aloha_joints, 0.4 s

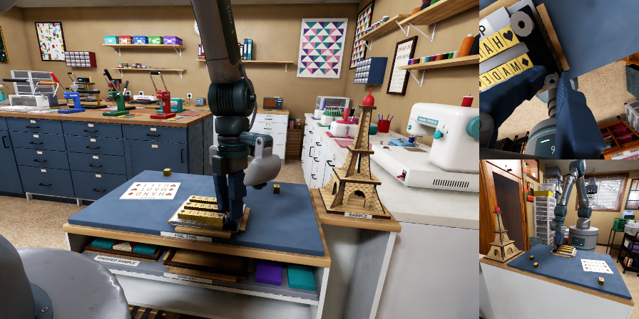R joints 7 32 124 -9 26 -152, 461 -72 64, -3 -6 -100, -45 -89 7, 22. Torso joints 206. Base. Camera 11 -259 340, 89 35 -30, 38 -92 3
[0.127, 0.551, 2.158, -0.151, 0.454, -2.660, 0.24, 0.206, 0.000, 0.000, 0.000]

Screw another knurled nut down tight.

[0.131, 0.553, 2.155, -0.103, 0.475, -2.251, 0.00, 0.206, 0.000, 0.000, 0.000]
